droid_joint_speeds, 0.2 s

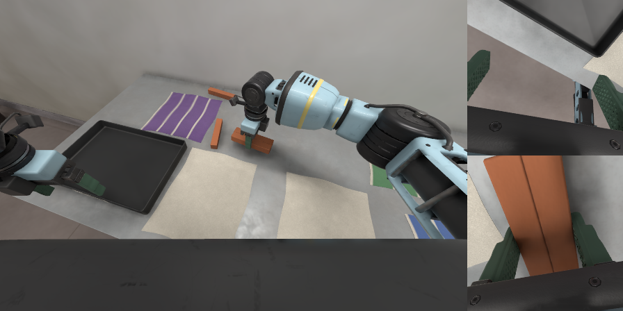R joints 103 15 -85 72 78 -88 -6, 574 -67 850, 0 0 -100, 90 -45 0, 52. L joints 16 107 8 137 100 -76 48, 329 365 965, 0 0 -100, 0 -100 0, 110. Torso joints 416. Base. Head 0 55. Camera 181 0 1312, 57 0 -82, 0 -100 0

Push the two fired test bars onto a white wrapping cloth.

[0.13, 0.17, -0.11, 0.44, 0.15, -0.02, -0.20, 0.64, 0.01, 0.00, 0.00, 0.00, 0.01, -0.01, 0.00, 0.00, -0.003, 0.000, 0.000, 0.00, 0.00, 0.00]
